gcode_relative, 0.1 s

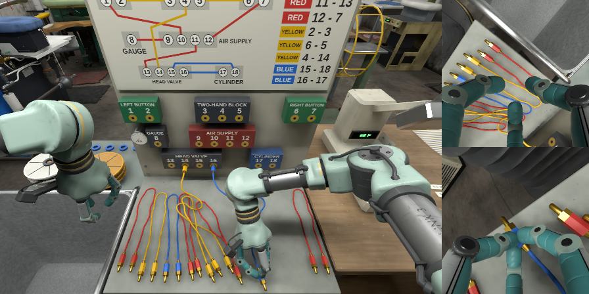R 327 -102 919, -55 -22 -81, 75 30 -59, 4, tips 0 -5 143, 11 5 145, -12 5 144. L 404 289 1099, 4 13 -99, 34 93 14, 27, tips 0 21 147, 19 -11 147, -19 -11 146. Base. Head 0 40. Camera 111 2 1531, 76 0 -65, 0 -100 0

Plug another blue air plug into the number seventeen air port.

T1 G91 G1 X1.1 Y-0.1 Z1.7 A0.4 B-0.4 C1.0 S0.0
T1 M100 (index) -1.0 -1.0 -0.9
T1 M100 (middle) 1.1 -1.1 -1.0
T2 G91 G1 X0.0 Y0.0 Z0.0 A0.0 B0.0 C0.0 S27.6
